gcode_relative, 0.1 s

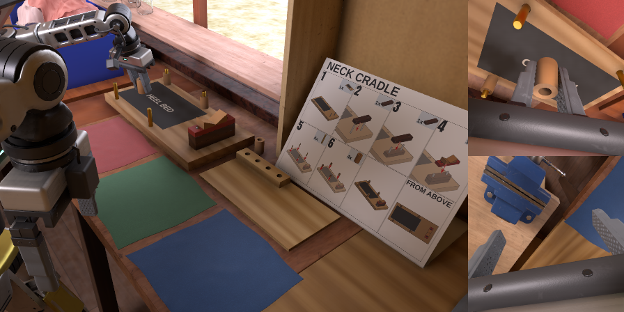R 302 -159 1156, 0 0 -100, 0 100 0, 110. L 183 569 1018, 13 23 -97, -89 46 -1, 25. Base. Camera 520 -501 1517, -6 83 -56, 100 8 1

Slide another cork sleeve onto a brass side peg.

T2 G91 G1 X-5.9 Y5.8 Z-0.3 A0.2 B0.2 C0.7 S0.2
